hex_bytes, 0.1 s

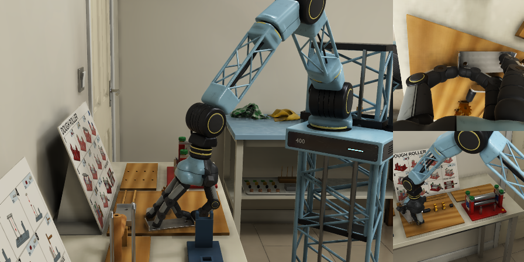R -9 525 1289, -14 99 -3, -95 -14 -28, 0, tips 0 -12 157, 30 98 175, 0 8 159, -30 103 174. Base. Camera 1404, 0 21 98, 100 -2 0

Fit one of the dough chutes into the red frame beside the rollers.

7FF812788800800800FFF800800800800800800800800800800800800800800800
